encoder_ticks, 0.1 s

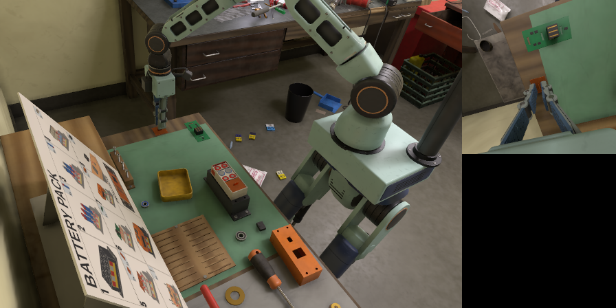R joints 60 52 18 81 -18 49 -35, 418 -436 38, 1 0 -100, 3 100 0, 13. Torso joints 371. Base. Camera 790 469 795, -44 -60 -67, -85 51 11
2728,2640,2248,2975,1846,2604,1645,13,371,0,0,2048

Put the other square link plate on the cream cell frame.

2723,2653,2243,2974,1844,2591,1649,13,371,0,0,2048
